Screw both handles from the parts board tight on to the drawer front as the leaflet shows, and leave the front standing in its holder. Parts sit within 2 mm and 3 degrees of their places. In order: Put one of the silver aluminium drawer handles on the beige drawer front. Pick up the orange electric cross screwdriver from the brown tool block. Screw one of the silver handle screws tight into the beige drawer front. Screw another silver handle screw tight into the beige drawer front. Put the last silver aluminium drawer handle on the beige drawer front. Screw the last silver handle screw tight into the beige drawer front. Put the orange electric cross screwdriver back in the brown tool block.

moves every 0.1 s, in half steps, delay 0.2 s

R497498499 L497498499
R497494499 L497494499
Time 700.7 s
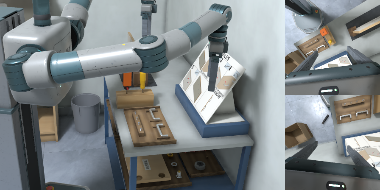C526 R570641572500600500514500599128e508592516 L507633678500600500514500599128e441557731

R497482497e500486506 L497482499e506484498
R497464497e501468504 L497464499e506466498
R497446497e500452506 L497446497e504450499
R495434497e501444508 L495434497e503442497
R496434499e501442510 L497434497e503442497
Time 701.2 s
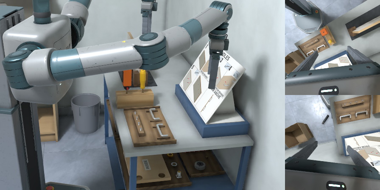C526 R570636571500600500514500599128e508588516 L508628678500600500514500599128e441553731

R497438499e501444508 L497436499e503442497
R497442499e501446508 L497442499e506444498
R497444499e500446506 L497444499e506444498
R497444499e500446506 L497444499e506444498
R496446499e502450506 L497446499e506446498
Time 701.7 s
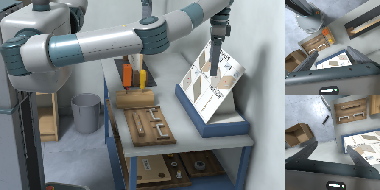C526 R570623571500600500514500599128e508575517 L507615678500600500514500599128e441540731

R497456497e503456503 L497456499e509450501
R497474497e504474505 L497472497
R497488497e501488504
hold
hold
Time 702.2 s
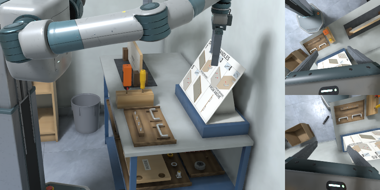C526 R570616571500600500514500599128e508567516 L507607678500600500514500599128e441531731

L497496499
hold
hold
R492508490506502504500 L494500502499498496500
R486520482513506508494 L494506506495496491500
R475542464525512519500 L490514514490492482500
